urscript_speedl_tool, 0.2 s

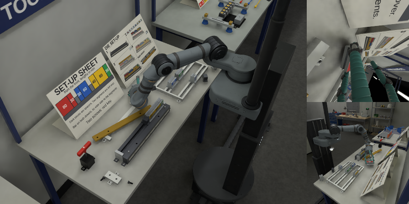R -86 1385 1421, -6 49 87, -88 -43 18, 94. Base. Camera 2295, 0 73 68, 100 0 0

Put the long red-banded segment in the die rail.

speedl(in_tool([-0.161, 0.095, -0.128, 0.05, 0.06, 0.09]), a=5)
rq_move(90)
set_base([0.000, 0.000, 0.00])
